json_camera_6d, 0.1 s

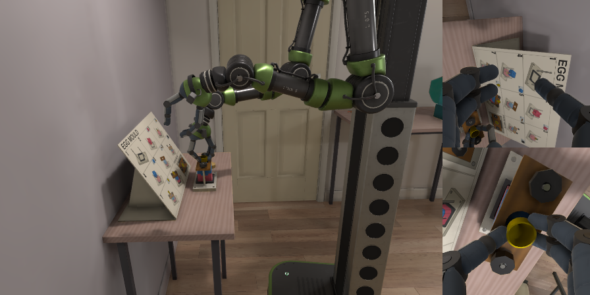R -74 42 1194, 8 91 40, 86 -26 44, 19, tips 0 -15 143, 12 21 146, -12 21 146. L -127 -61 853, -52 78 34, -84 -54 -3, 39, tips 0 29 146, 12 -27 147, -12 -27 147. Camera 1362, -4 -94 -35
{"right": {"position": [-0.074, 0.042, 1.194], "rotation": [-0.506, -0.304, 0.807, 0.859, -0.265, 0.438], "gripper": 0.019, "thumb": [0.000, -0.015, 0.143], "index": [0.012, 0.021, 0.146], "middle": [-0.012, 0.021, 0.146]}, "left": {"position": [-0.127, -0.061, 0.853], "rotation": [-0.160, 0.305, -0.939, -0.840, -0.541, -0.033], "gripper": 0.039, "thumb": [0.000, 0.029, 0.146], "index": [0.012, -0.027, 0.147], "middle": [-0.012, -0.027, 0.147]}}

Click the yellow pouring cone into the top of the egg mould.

{"right": {"position": [-0.072, 0.042, 1.195], "rotation": [-0.505, -0.302, 0.809, 0.859, -0.269, 0.435], "gripper": 0.004, "thumb": [0.000, 0.010, 0.130], "index": [0.012, -0.004, 0.137], "middle": [-0.012, -0.005, 0.137]}, "left": {"position": [-0.128, -0.060, 0.853], "rotation": [-0.159, 0.306, -0.939, -0.841, -0.540, -0.033], "gripper": 0.039, "thumb": [0.000, 0.029, 0.146], "index": [0.012, -0.028, 0.147], "middle": [-0.012, -0.028, 0.147]}}
